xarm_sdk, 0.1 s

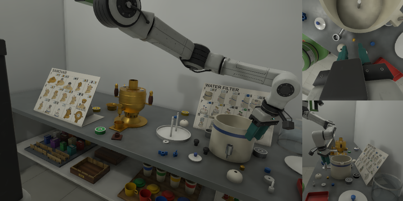R 626 -451 162, 20 22 -96, 74 -67 -1, 34. Base. Camera -165 -381 469, 86 42 -28, 46 -88 9
arm.set_servo_cartesian([625.9, -450.8, 162.4, -179.7, -17.2, 47.6])
arm.set_gripper_position(306)
base.move(0.0, 0.0, 0.0)

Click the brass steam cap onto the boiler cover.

arm.set_servo_cartesian([626.2, -450.7, 107.5, -179.8, -18.6, 46.4])
base.move(0.0, -0.1, 0.0)
